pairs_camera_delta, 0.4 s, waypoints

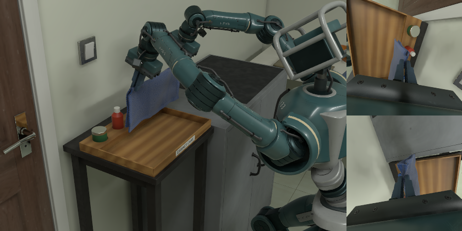R 5 -190 1595, -33 73 60, 78 57 -26, 6. L -124 -97 1408, -32 74 59, -79 -56 27, 5. Base. Camera 767, 0 -89 -45

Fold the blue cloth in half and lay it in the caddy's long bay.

R: position x=+0 y=+0 z=+0 rotation rx=+0.0 ry=-0.1 rz=+0.1 grip=-1 | L: position x=+0 y=-1 z=+0 rotation rx=+0.0 ry=-0.1 rz=+0.1 grip=-5 | base forward=+0 left=+40 turn_left=-0.1
